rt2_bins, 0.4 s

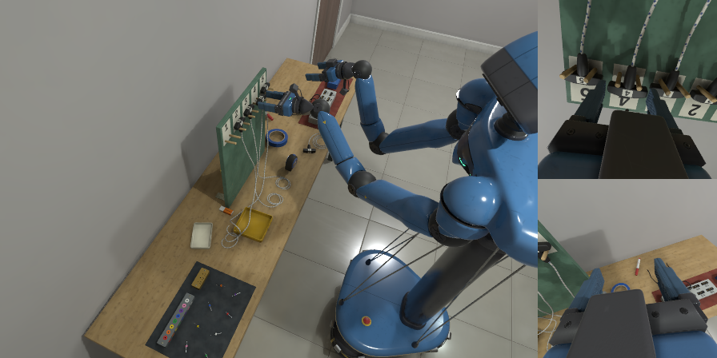R 665 -420 1169, 88 -23 -42, -23 -97 6, 84. L 781 -165 1160, 99 0 -15, 0 100 1, 68. Base. Camera 343 864 2044, 23 -59 -78, -92 -40 3

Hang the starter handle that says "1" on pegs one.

0 126 136 95 106 153 171 27 93 142 127 115 131 134 71 128 128 128
